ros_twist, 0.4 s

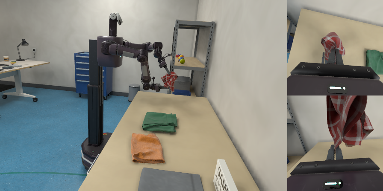R 605 32 940, 100 6 1, 6 -100 0, 5. L 601 0 1089, 58 -14 -80, -2 -99 16, 3. Base. Camera 584 -1842 1417, -11 95 -29, 99 13 6

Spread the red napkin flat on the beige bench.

right_twist: {linear: {x: 0.000, y: 0.000, z: 0.001}, angular: {x: 0.00, y: 0.00, z: 0.00}}
right_gripper: {position: 0.000}
left_twist: {linear: {x: -0.001, y: 0.008, z: -0.001}, angular: {x: 0.00, y: 0.00, z: 0.00}}
left_gripper: {position: 0.003}
cmd_vel: {linear: {x: 0.000, y: 0.000}, angular: {z: 0.000}}
